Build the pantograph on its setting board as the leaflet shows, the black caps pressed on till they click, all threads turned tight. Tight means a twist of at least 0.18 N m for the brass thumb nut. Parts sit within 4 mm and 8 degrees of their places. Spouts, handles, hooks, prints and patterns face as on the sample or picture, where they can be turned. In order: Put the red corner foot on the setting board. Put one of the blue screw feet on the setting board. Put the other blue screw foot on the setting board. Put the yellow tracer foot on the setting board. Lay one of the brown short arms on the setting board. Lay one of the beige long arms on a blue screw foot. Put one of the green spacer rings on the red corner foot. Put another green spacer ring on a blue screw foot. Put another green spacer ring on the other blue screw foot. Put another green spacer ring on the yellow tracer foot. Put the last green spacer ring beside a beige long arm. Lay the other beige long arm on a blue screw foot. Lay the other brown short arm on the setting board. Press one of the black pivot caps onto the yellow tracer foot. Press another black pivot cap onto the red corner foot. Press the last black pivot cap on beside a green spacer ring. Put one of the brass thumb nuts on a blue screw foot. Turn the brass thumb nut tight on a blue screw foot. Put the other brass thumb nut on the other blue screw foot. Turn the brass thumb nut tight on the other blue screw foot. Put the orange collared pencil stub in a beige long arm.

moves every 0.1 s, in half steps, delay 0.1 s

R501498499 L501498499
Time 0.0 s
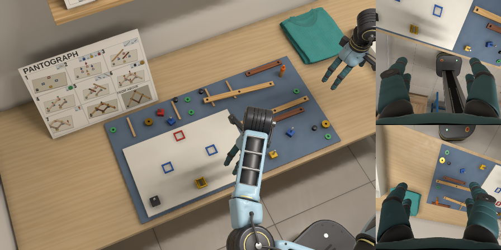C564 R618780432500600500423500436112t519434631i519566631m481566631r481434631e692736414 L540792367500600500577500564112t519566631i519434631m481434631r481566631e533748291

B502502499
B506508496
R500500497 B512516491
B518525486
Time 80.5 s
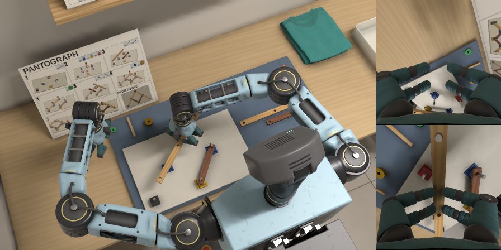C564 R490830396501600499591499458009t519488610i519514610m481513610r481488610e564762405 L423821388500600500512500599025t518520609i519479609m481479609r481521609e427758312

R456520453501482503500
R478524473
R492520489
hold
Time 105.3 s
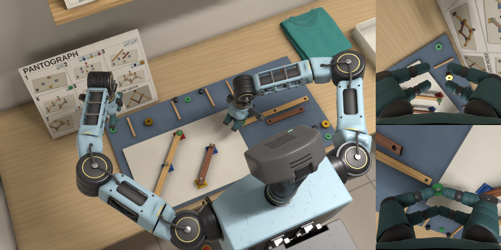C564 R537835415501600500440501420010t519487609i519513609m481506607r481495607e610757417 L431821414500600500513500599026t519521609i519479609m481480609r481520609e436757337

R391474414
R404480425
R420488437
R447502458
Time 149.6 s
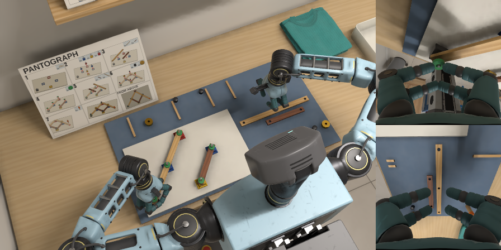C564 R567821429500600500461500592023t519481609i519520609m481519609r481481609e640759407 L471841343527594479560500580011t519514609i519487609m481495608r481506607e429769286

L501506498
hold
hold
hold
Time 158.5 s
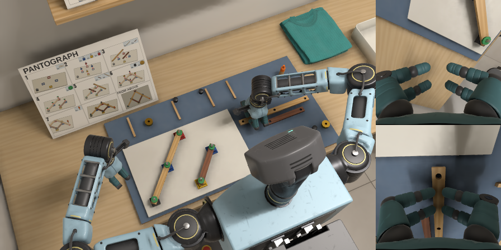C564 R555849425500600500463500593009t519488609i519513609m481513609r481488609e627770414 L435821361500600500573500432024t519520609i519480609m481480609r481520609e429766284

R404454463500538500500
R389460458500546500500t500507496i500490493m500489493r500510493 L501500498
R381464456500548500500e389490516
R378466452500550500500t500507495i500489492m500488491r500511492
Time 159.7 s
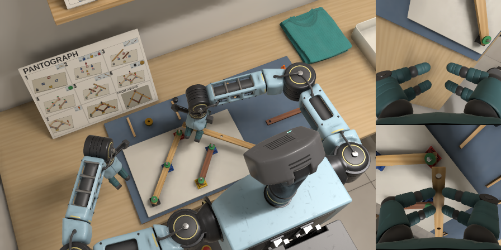C564 R502833405501600500537500593009t519488609i519513609m481513609r481488609e579767413 L435821361500600500573500432024t519520609i519480609m481480609r481520609e429766284

R472510488
R491512496500506500500
hold
hold
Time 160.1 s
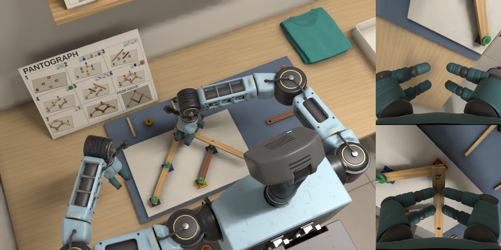C564 R496834403500600500543500590009t519488609i519513609m481513609r481488609e572768410 L435821361500600500573500432024t519520609i519480609m481480609r481520609e429766284

hold
hold
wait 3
R503506499
R501512498
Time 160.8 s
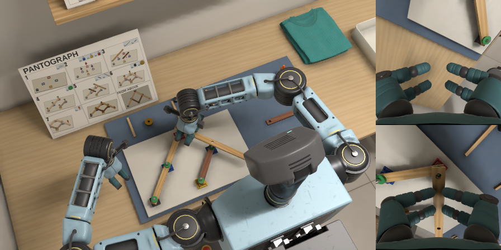C564 R496834403501600500544500590009t519488609i519513609m481513609r481488609e572768410 L435821361500600500573500432024t519520609i519480609m481480609r481520609e429766284

R501516498
R501516498
R504514497
R504512497
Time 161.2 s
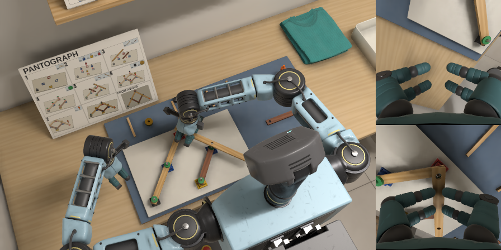C564 R496837403501600500544500590009t519488609i519513609m481513609r481488609e572769410 L435821361500600500573500432024t519520609i519480609m481480609r481520609e429766284

R504508497
hold
hold
R503500499
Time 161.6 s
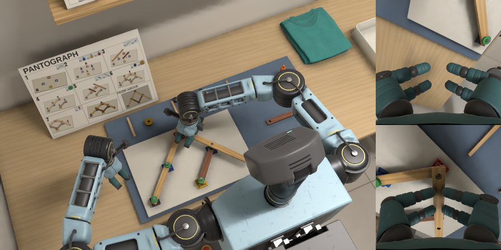C564 R496838403501600500544500590009t519488609i519513609m481513609r481488609e572770410 L435821361500600500573500432024t519520609i519480609m481480609r481520609e429766284

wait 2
R503508499
R503516499
R503520499
R503520499
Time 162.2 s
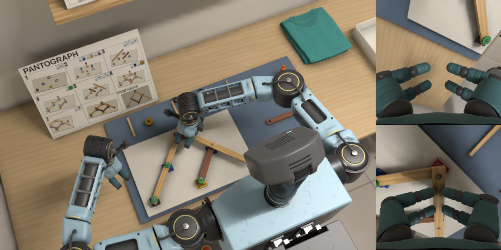C564 R496840403501600500544500590009t519488609i519513609m481513609r481488609e571771410 L435821361500600500573500432024t519520609i519480609m481480609r481520609e429766284

hold
hold
hold
Ri500488491m500487490
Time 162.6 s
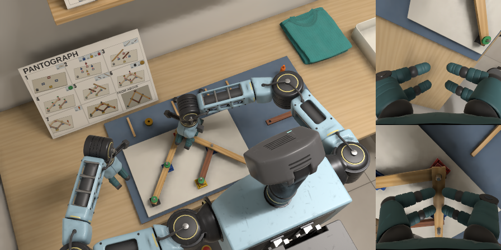C564 R496842403501600500544500590009t519488609i519513609m481513609r481488609e571772409 L435821361500600500573500432024t519520609i519480609m481480609r481520609e429766284

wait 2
Rt500504497i500494496m500493495r500506496 L496496504
Rt500501500i500501500m500501500r500501500 L483494512
R503488499t500498500i500502500m500502500r500498500 L465492525
R504478500500498500500t500495500i500505500m500505500r500495500 L451494536
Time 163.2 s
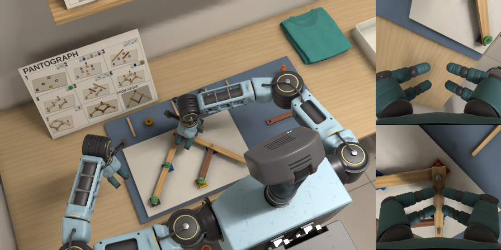C564 R496842403501600500544500590010t519488609i519514609m481514609r481488609e571772409 L433821362500600500573500431024t519520609i519480609m481480609r481520609e429766285

R516474504500496500500t500490500i500509500m500509500r500489500 L452498534
R534476508500490500500r500491500 L462502526
R563484516500484500500i500505500 L478504516
R594490523500476500500 L492502507501500503500
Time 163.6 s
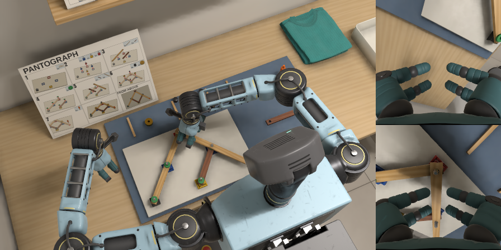C564 R499839404501600500541500591026t519479609i519521609m481521610r481479609e573770411 L425821367501600500573499432024t519520609i519480609m481480609r481520609e428766290

R617498530500468500500
R633502533498464499500
R640504537498462499500
R647506538498460499500e636486515
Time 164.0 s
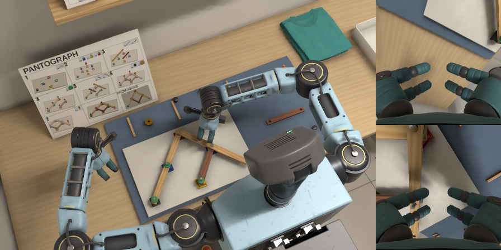C564 R517838409500600500525500597028t519478609i519522609m481523610r481478609e589768416 L425821367500600500573500432024t519520609i519480609m481480609r481520609e428766291

R648506539499460497500
R648506539499460497500
R648506539499460497500
R648506539500460500500
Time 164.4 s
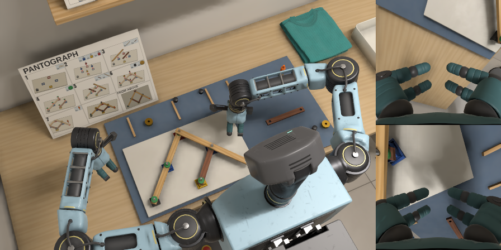C564 R539839415500600500503500600028t519478609i519522609m481523610r481478609e611766418 L425821367500600500573500432024t519520609i519480609m481480609r481520609e428766290

R649508537500460500500
R647508538500460500500
R645508537499460497500
R639508536499462497500e603498438 L501498498
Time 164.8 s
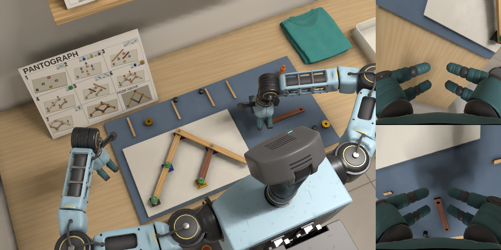C564 R562840422499600500482500598028t519478609i519522609m481523610r481478609e634766411 L425821367500600500573500432024t519520609i519480609m481480609r481520609e428766290

R621512532499468497500
R599514525501474498500
R568520516501482498500
R540522509
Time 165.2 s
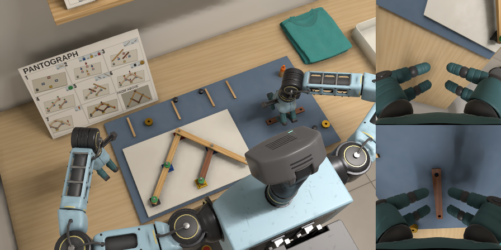C564 R580842427499600500465500594028t519478609i519522609m481523610r481478609e649766402 L425821367500600500573500432024t519520609i519480609m481480609r481520609e428766291

hold
hold
R503504499
hold
